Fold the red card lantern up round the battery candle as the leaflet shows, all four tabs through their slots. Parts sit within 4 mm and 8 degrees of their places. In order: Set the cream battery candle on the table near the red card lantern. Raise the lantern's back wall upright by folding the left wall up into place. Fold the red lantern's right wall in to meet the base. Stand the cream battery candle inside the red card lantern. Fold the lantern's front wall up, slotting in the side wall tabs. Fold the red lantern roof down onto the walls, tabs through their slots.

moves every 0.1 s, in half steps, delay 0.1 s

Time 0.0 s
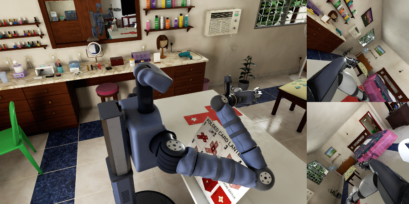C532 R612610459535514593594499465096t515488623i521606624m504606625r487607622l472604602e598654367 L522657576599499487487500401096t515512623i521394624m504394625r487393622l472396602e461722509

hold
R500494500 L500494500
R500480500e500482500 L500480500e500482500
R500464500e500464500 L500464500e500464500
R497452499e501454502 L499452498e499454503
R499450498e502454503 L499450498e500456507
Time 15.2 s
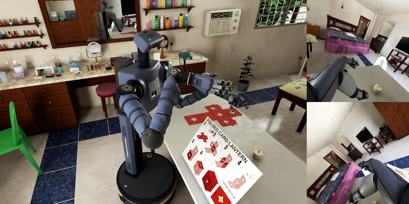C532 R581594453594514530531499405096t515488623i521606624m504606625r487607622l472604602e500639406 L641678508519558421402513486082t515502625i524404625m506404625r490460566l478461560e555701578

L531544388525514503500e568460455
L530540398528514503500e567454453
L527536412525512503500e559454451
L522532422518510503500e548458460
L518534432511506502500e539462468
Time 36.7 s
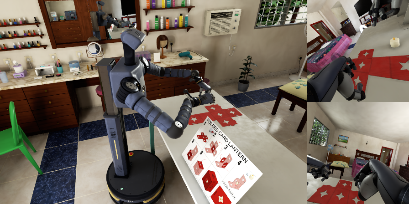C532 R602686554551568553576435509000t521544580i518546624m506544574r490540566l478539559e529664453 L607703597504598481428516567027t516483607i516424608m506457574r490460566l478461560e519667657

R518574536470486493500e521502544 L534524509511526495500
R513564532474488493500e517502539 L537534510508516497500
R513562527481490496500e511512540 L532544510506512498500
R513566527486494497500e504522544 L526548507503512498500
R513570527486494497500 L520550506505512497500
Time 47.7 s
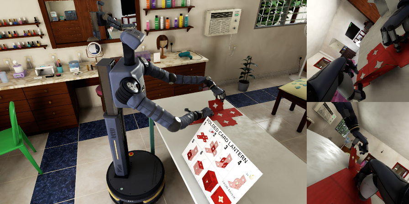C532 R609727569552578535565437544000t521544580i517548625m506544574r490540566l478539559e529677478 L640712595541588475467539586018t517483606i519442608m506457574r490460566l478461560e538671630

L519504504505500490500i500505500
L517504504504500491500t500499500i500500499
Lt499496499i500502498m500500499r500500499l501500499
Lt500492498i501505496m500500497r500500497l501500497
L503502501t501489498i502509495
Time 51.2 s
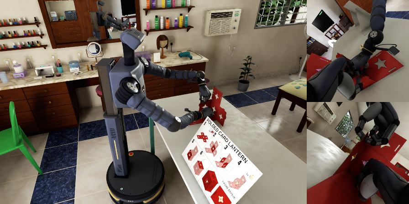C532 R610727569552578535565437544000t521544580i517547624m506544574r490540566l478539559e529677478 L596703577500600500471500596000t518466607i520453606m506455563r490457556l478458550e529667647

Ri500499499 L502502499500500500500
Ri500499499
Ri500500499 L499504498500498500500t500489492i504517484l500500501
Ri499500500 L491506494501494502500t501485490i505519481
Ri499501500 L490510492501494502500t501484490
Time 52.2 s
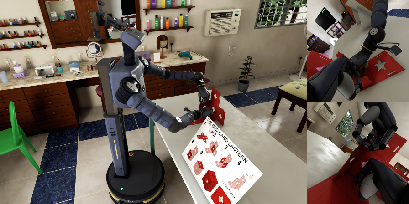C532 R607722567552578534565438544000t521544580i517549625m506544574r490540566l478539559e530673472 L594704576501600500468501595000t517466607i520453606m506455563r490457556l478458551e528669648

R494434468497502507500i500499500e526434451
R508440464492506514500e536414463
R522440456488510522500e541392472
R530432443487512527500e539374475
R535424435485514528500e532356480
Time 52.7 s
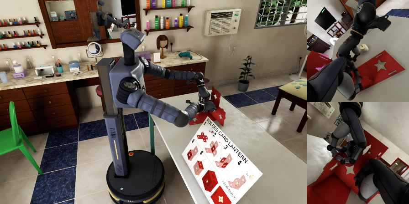C532 R610705555542587525576451543000t521544580i517548625m506544574r490540566l478539559e539649462 L594704576501600500468500595000t517466607i520453606m506455563r490457556l478458551e528668648

R537424432483516530500
R540434439485514528500
R543448452489512524500
R548468463494508516500
R562490470
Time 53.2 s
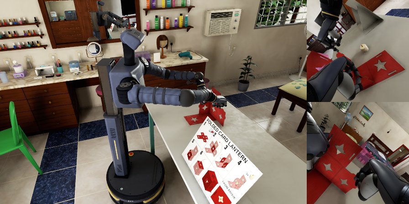C532 R620689540525596510588473538000t521544580i517548625m506544574r490540566l478539559e543621464 L594704576501600500468500595000t517466607i520453606m506455563r490457556l478458551e528669648

R561512480e509516525
R543530489e506534517
R523540495
R510544496
R483538496500498500500
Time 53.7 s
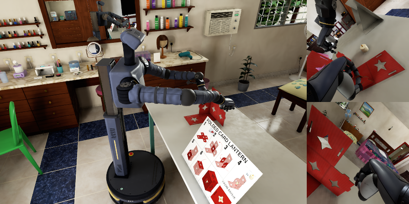C532 R630696537524597510589474538000t521544580i517548625m506544574r490540566l478539559e544627469 L594704576501600500468500595000t517466607i520453606m506455563r490457556l478458551e528668648

R450520492500494500500
R433504491500492500500
R433500499500490500500i500499500
R443502510501490502500e487494468 Lt502483490i505519479
R448502519501490502500
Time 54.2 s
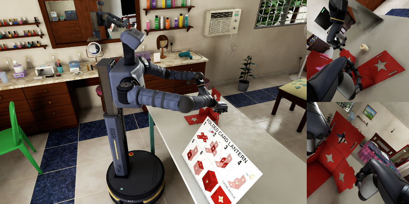C532 R614698536523596512586474545000t521544580i517548625m506544574r490540566l478539559e541629457 L594704576501600500468500595000t517466607i520453606m506455563r490457556l478458551e528668648

R454502524498490501500
R456504532498488501500i500499500
R462502538500488500500 L501508502
R467502542501490502500 L501506502
R477502538501492502500 L501504502
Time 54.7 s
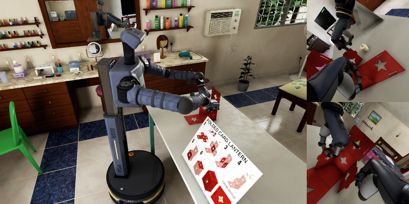C532 R603699545522597514581474553000t521544580i517547624m506544574r490540566l478539559e540630457 L594704576501600500468500595000t517466607i520453606m506455563r490457556l478458551e528668648

R487500527500494500500
R494500516500496500500
R496500512500496500500
R498500508
hold
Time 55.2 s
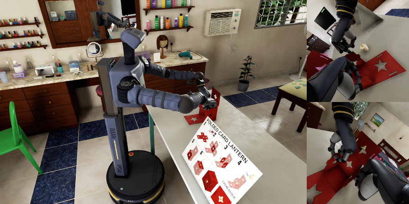C532 R601699549521597515579474556000t521544580i517547624m506544574r490540566l478539559e541630459 L594704576501600500468500595000t517466607i520453606m506455563r490457556l478458551e528668648

hold
Ri500501500
hold
R501502502i500499500 L501502502
R500502504i500501501 L499500503t502484491
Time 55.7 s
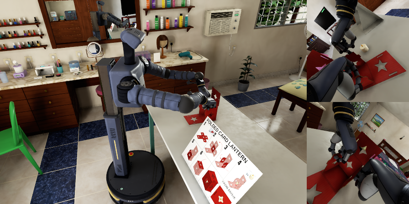C532 R601699550521597515579474556000t521544580i517547624m506544574r490540566l478539559e541630459 L594704576501600500468500595000t517466607i520453606m506455563r490457556l478458551e528668648

R499500506i500499500 L499498503501502502500i506520478
R497500507i500501500
Ri500502500 L500500500500502500500
L500504500
R500500500 L500506500
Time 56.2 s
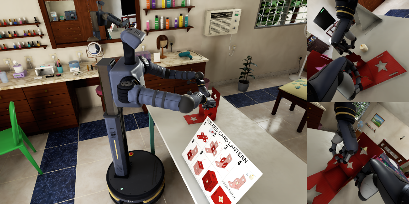C532 R600699551521597515579474556000t521544580i518546624m506544574r490540566l478539559e541631460 L594704576500600500469500595000t517466607i520453606m506455563r490457556l478458551e528667648

Ri499503501
hold
Ri499504501
Ri499504501
L500502500
R499500503i499505501 L499500503501502502500
L499498503500504500500
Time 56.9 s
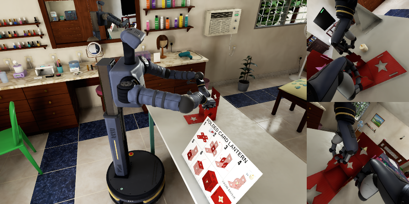C532 R600699551521597515579474556000t521544580i517547624m506544574r490540566l478539559e541631460 L594704576500600501470500595000t517466607i520453606m506455563r490457556l478458551e528667648

R498500504i499505502 L499498503500504500500
Ri499506502 L498500501
Ri499504501 L498504501500502500500
L500506500
Ri499502500
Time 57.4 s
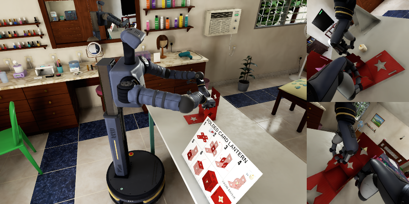C532 R600699551521597515579474556000t521544580i517551626m506544574r490540566l478539559e542631460 L594704577501600500472500596000t517466607i520453606m506455563r490457556l478458551e528667648

Ri499503501
Ri500501500
Ri500499500
Ri500499500 L500502500
Ri500498500 L500500500
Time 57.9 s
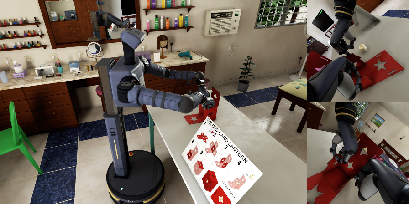C532 R600699551521597515579474556000t521544580i516552626m506544574r490540566l478539559e542631460 L594704577501600500472500596000t517466607i520453606m506455563r490457556l478458551e528667648

R502500499 L500498500
Ri500497499
R501500497 L500500500
Ri500497499 L500504500
hold
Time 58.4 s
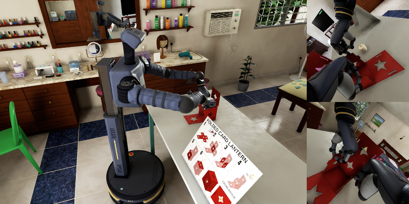C532 R600699551521597515579474556000t521544580i517549625m506544574r490540566l478539559e541631460 L594704577501600500472500596000t517466607i520453606m506455563r490457556l478458551e528667648

Ri500497499 L502504499
Lt502484492i506520477
Ri500499500 L500504500
Ri500501501
hold
R501500502
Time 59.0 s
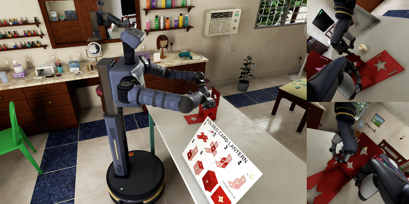C532 R600699551521597515579474556000t521544580i518546624m506544574r490540566l478539559e541631460 L594704577501600500472500596000t517466607i520453606m506455563r490457556l478458551e528667648

hold
Ri499502501
hold
Ri500501500
hold
R498500501i500499500
Ri499503501
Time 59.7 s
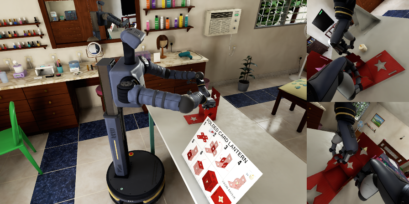C532 R600699551521597515579474556000t521544580i517547624m506544574r490540566l478539559e541631460 L594704577501600500472500596000t517466607i520453606m506455563r490457556l478458551e528667648

hold
Ri500501500
R501500502i499502501
Ri499503501
Ri500502500 Lt501485492i506520476
Ri500499500
Ri499502501
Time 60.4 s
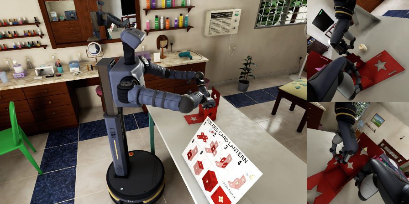C532 R600699551521597515579474556000t521544580i517549625m506544574r490540566l478539559e542631460 L594704577501600500472500596000t517466607i520453606m506455563r490457556l478458551e528667648

hold
Ri500497499
Ri501496498
L500506500
Ri500497499 L500508500
L500510500
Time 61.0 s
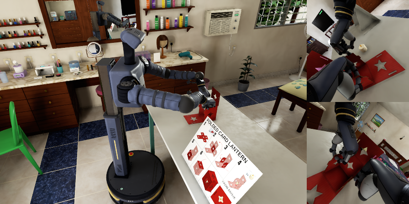C532 R600699552521597515579474556000t521544580i518546624m506544574r490540566l478539559e542631460 L594704577501600500472500596000t517466607i520453606m506455563r490457556l478458551e528667648

Ri500497499
R499500487i500501500 L500510500499500503500
R497496469i499503501
R493496452500504500500
R489506445500512500500i500501501
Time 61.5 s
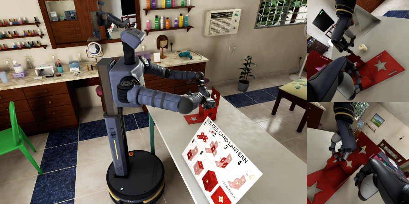C532 R599698546521597515579474555000t521544580i517547624m506544574r490540566l478539559e540631455 L594704577501600500472500596000t517466607i520453606m507455562r490457556l478458551e528667648

R484520437500520500500i500501500e476520454
R477528427500528500500e470526448
R477530427501528502500
R482526438501524502500i500502501
R489518460498516501500i500502501
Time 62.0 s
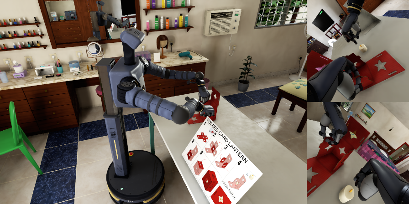C532 R594704528524597510589474536000t521544580i518546624m506544574r490540566l478539559e532638442 L594704577501600500472500596000t517466607i520453606m507455562r490457556l478458551e528668648

R495510484
hold
hold
R502500499
Rt500501502i499503501
Rt499498518i499518504m500501511
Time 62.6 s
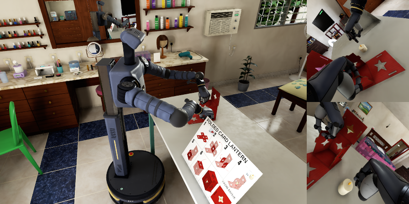C532 R593705525524597509591474534000t521544581i517548625m506544574r490540566l478539559e531638441 L594704577501600500472500596000t517466607i520453606m507455562r490457556l478458551e528668648

Rt497481538i501535504m499509532
Rt495458539i502548499m499538546
Rt495449522i505540496m501559536l501500500
Ri506525496m501544516 Lt501485493
Rt499483499i504512497m501526502
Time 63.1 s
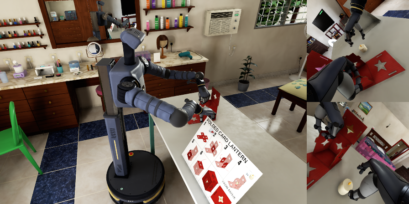C532 R593705525524597509591474534089t515494624i522601626m506596626r490540566l478539560e531638441 L594704577501600500472500596000t517466607i520453606m507455562r490457556l478458551e528668648

Rt500493499m500510499
hold
hold
R503518501t500509501i500495501m500495500
R503536501t500517501i500488501m500488500
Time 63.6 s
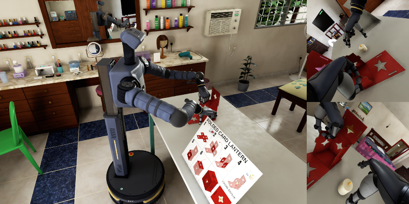C532 R593706525524597509591474534096t515490624i523604625m506605625r490540566l479539560e531639442 L594704577501600500472500596000t517466607i520453606m507455562r490457556l478458551e528668648

R503540501i501487501m500488500
R503534501t500512500i501489500m500488500e500518507
R501532502t500507500i500489500m500488500e500516507
R500530500t500508500i500489500m500488500e499516506
R500530500t500508500i499500500m500499500r500500499
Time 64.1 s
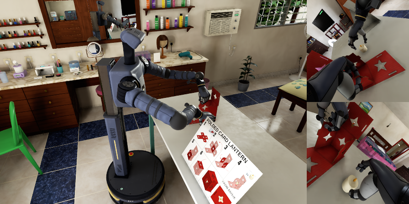C532 R593715526524597509591475534058t515510624i524583626m506584625r490540566l479539560e531645443 L594704577501600500472500596000t517466607i520453606m507455562r490457556l478458551e528667648

R502530499t500503500i500498500m500498500r500501500
R500528500t500502500i500497500m500497500
R500522500t500508499i500493499m500493499r500500498l500501498
R502514499t499500500i500500499m500499500r500499500l500501500
Rt500497500i500501500m500501500l500500501
